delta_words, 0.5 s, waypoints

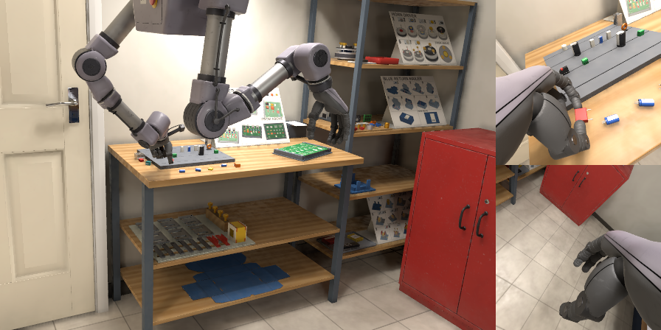R 222 281 1321, -15 98 -15, 85 21 49, 60, tips 15 9 125, 24 84 126, 5 84 125, -14 85 122, -36 84 110. L -270 521 1819, 28 95 16, 39 4 -92, 7, tips 16 -30 108, 22 -60 109, 5 -44 68, -12 -41 60, -27 -39 54. Base. Camera 564, 2 27 96, 100 -6 0

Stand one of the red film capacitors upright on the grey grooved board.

R away 1 tipaway 0 open 1t500500500i500500500m500499500r500501500l500500500 L right 25 up 15 away 66 tipaway 14 cw 32 tipleft 32 close 7t500496499i500502499m500500499r500500499l500500500 B500500500
